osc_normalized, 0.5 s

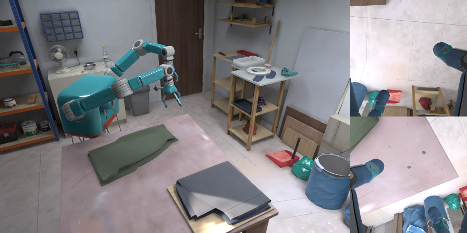R 578 -30 1018, 14 -2 -99, 71 70 9, 77, tips 0 -45 123, 96 0 109, 0 45 123, -96 0 109. L 512 234 1061, 0 0 -100, -99 10 0, 78, tips 0 46 123, 95 0 109, 0 -45 124, -96 0 109. Base. Camera 833 -1341 1659, -16 86 -48, 99 16 -4

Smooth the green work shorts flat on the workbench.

[0.004, 0.000, -0.003, 0.000, 0.000, 0.000, -0.23, 0.000, 0.000, 0.000, 0.000, 0.000, 0.000, 0.000, 0.000, 0.000, 0.000, 0.000, 0.000, 0.003, -0.004, -0.004, 0.000, 0.000, 0.000, -0.23, 0.000, 0.000, 0.000, 0.000, 0.000, 0.000, 0.000, 0.000, 0.000, 0.000, 0.000, 0.000, 0.015, 0.072, -0.363]
